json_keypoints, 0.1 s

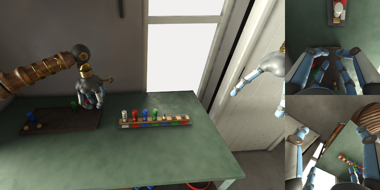R 627 -440 311, 0 0 -100, 0 100 0, 195, tips 0 -110 179, 109 0 179, 0 109 179, -109 0 179. L 673 330 156, 0 -1 -100, -58 -82 1, 40, tips 0 29 179, 30 0 179, 0 -30 179, -29 0 179. Base. Camera 123 8 658, 79 8 -61, 10 -99 0
{"right": {"points": [627.5, -440.5, 431.1, 627.3, -548.0, 310.9, 627.3, -332.6, 311.2], "thumb": [0.0, -109.6, 178.9], "index": [109.4, 0.0, 179.0], "middle": [0.0, 109.4, 179.0], "ring": [-109.4, 0.0, 179.0]}, "left": {"points": [672.8, 330.7, 275.7, 655.9, 305.2, 155.8, 690.3, 353.9, 155.5], "thumb": [0.0, 29.5, 178.9], "index": [29.7, 0.1, 178.8], "middle": [0.2, -29.7, 178.7], "ring": [-29.3, 0.2, 178.6]}, "base": [0.0, 0.0, 0.000]}

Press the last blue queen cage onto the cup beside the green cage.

{"right": {"points": [627.7, -440.3, 432.3, 627.3, -547.8, 312.2, 627.4, -332.4, 312.4]}, "left": {"points": [666.6, 384.3, 273.4, 649.4, 359.5, 153.5, 683.8, 408.3, 153.3], "thumb": [0.0, 29.6, 178.9], "index": [29.8, 0.1, 178.7], "middle": [0.2, -29.8, 178.7], "ring": [-29.4, 0.2, 178.5]}}
